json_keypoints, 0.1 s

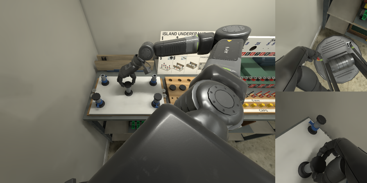R 358 -299 945, -1 0 -100, 59 80 0, 38, tips 15 19 124, 24 72 125, 6 72 125, -10 42 57, -22 41 52. L 100 145 789, -61 -35 -71, -75 -2 66, 96, tips 15 12 123, 21 -106 124, 4 -106 125, -13 -107 122, -28 -104 102. Base. Head -46 54. Camera 46 -54 1417, 40 -42 -81, -72 -69 1
{"right": {"points": [358.9, -299.6, 1064.7, 341.1, -322.3, 944.7, 375.3, -276.0, 944.7], "thumb": [14.9, 19.3, 124.4], "index": [24.1, 72.0, 125.4], "middle": [6.0, 71.9, 125.2], "ring": [-9.9, 41.5, 56.7], "little": [-21.5, 40.7, 51.6]}, "left": {"points": [173.3, 187.4, 874.7, 56.7, 143.4, 827.4, 144.2, 146.2, 751.3], "thumb": [15.1, 12.0, 123.1], "index": [21.1, -105.7, 124.2], "middle": [4.0, -106.2, 125.3], "ring": [-12.5, -106.9, 121.5], "little": [-28.1, -104.4, 102.2]}, "base": [0.0, 0.0, 0.000], "head": [-0.803, 0.942]}

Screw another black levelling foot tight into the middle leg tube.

{"right": {"points": [358.2, -299.0, 1064.2, 339.5, -310.8, 944.4, 374.9, -286.6, 944.1], "thumb": [17.4, 38.4, 120.4], "index": [22.8, 62.0, 123.4], "middle": [6.4, 61.7, 122.4], "ring": [-10.0, 41.6, 56.5], "little": [-21.2, 40.6, 51.6]}, "left": {"points": [173.5, 187.3, 874.5, 56.9, 143.3, 827.4, 144.3, 145.9, 751.2]}, "base": [0.0, -0.1, 0.000], "head": [-0.801, 0.939]}
